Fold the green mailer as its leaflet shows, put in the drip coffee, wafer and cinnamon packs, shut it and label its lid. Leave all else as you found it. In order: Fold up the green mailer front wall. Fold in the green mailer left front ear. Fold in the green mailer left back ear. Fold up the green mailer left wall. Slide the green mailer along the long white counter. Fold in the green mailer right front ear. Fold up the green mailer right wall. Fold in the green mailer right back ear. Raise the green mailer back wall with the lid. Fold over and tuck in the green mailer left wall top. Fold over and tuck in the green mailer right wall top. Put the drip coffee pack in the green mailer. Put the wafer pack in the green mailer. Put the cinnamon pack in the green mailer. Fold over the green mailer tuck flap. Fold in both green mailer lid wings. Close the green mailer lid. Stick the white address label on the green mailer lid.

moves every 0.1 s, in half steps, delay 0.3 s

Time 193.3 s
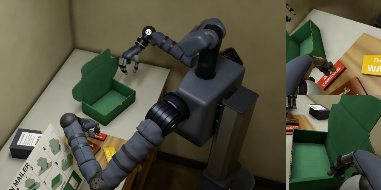C543 R492835665498591459403488478034t515522624i524571626m506571625r490541564l478540558e581817655 L448850556500600500446500416080t515501625i524406626m506406626r490460566l478461559e469814470

R523476540468552488500
R513486523480532492500
R505496507493512497500
hold
hold
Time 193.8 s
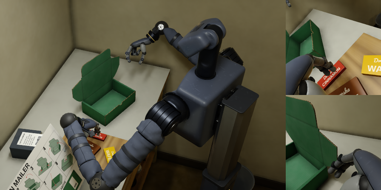C543 R497828675483577439403499526042t515518624i524575626m506576626r490541566l479540559e589818656 L448850556500600500446500416080t515501625i524406626m506406626r490460566l478461559e469814470

hold
hold
R502498499 L502500499
R504498495 L501498497
L501498497
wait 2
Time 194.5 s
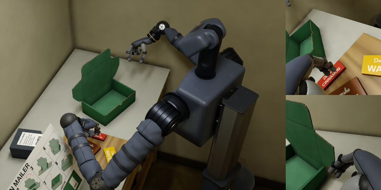C543 R497827675482577438404500528042t515518624i524575626m506576626r490541566l479540559e590818655 L448850556500600500446500416080t515501625i524406626m506406626r490460566l478461559e469814470

hold
L501522502
L504546502500498500500
L504552502
L501548502t500497500i500503500m500503500
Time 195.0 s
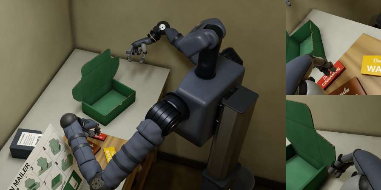C543 R498827674482577438404500528042t515518624i524575626m506576626r490541566l479540559e590818655 L448850556499600500446500416080t515501625i524406626m506406626r490460566l478461559e469814470

L500544500i500501500m500501500
L500538500t501492501i499503501m500504500r500500498l501499499
L500520500t500499500i499500500m500501500r499500500l501500500
L500506500t500494500i500503500m500504500r500500499l500500499
Lt500489500i500506500m500506500r500500497l500500498
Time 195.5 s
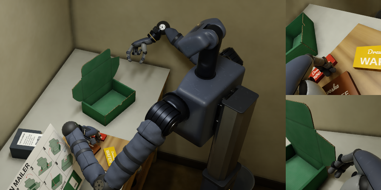C543 R497827674482577438404500528042t515518624i524575626m506576626r490541566l479540559e590818655 L448863556500600500446500416076t515498625i524408626m506407626r490460566l478461559e472818470

Li500506500
Lt501486499i500509500m500510499r500500497l501499497
Lt501486498i500508499m500509499r500500497
Lt501486498i500510499m500509499l501499498
Lt500486498i499511499m500510499r500500497l500500498
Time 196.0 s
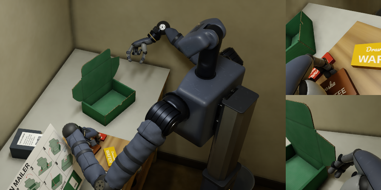C543 R498827674482577438404500528042t515518624i524575626m506576626r490541566l479540559e590818655 L448865556500600500446500416056t515486625i523415626m506415625r490460562l479460556e473819471

Lt500484497i499511499m500510498l500500498
Lr500499497l500500498
Ll500499498
hold
Lt501483498r499499499l500499499
L500494500
L500484500
L500464500r500499499
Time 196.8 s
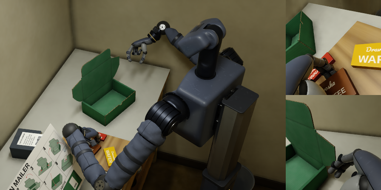C543 R498827674482577438404500528042t515518624i524575626m506576626r490541566l479540559e590818655 L448865556500600500446500416053t515486624i523418625m507418625r490459557l478459552e473819471

L500444500e489490498
L500448500
L500474500
hold
hold
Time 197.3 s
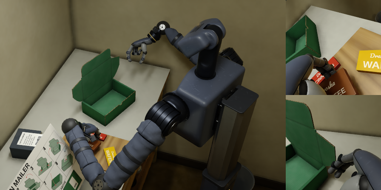C543 R498827674482577438404500528042t515518624i524575626m506576626r490541566l479540559e590819655 L448855556499600500446500416053t515486624i523418625m507419625r490457556l478458551e471817470

L499464506500498500500
L497432517500492500500
L487436552500474500500
L477458591500458500500
L472476611500450500500
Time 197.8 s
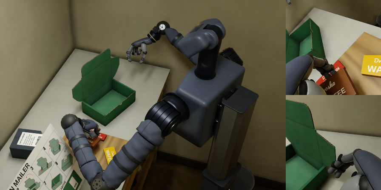C543 R497827674482577438404500528042t515518624i524575626m506576626r490541566l479540559e590819655 L448847558500600500449500414052t515486624i523418625m507419625r490457556l478458551e468815471

L473486616500446500500
L490490616502444499500
L511492616503444501500e511532597
L539498609501446502500e524534595
L560500602499450503500e533534594
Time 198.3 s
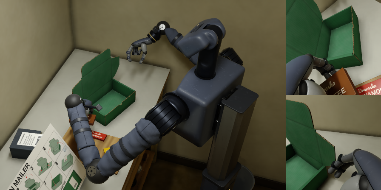C543 R497827674482577438404500528042t515518624i524575626m506576626r490541566l479540559e590819655 L442840586501600499492500400052t515486624i523418625m507419625r490457556l478458551e463820493

L569502598501452502500t502483497
L571504597501452502500
L571508597501454502500e545514600
L567520595501458502500e521492587
L551552579501468502500e512488560
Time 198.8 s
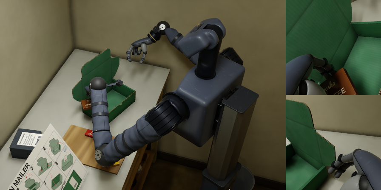C543 R498827674482577438404500528042t515518624i524575626m506576626r490541566l479540559e590818655 L455841611501600500534500406052t515486624i523418625m507419625r490457556l478458551e469827514

L534580557501480502500e524504535
L519588535
L511578519500498500500
L504564509
L502550503t501487498i500507499m499506499
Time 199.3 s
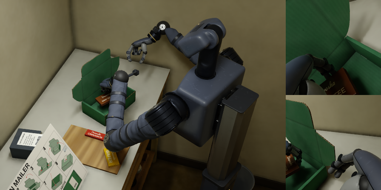C543 R497827674482577438404500528042t515518624i524575626m506576626r490541566l479540559e590819655 L468855633500600500560500420052t516486624i523418625m507419625r490457556l478458551e479828535

L502530499t500496500i500502500m500502500
Lt500501500i500499500m500499500
Lt500502500i500498500m500498500
L499498498t500503500i500497500m500497500
Lt500503500i500496500m500496500
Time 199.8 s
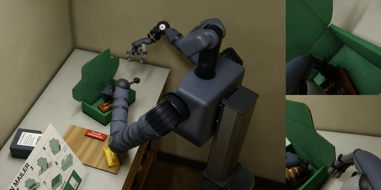C543 R497827674482577438404500528042t515518624i524575626m506576626r490541566l479540559e590819655 L469866634500600500560500420055t516488624i524417625m507418625r490457556l478458551e482831534

Lt500507500i500494500m500494500r500500503l500501501
Li500496500m500496500r500501504l501502505
Lr500502507l500501504
Lr500501504l500501503
Lr500499503l500500502
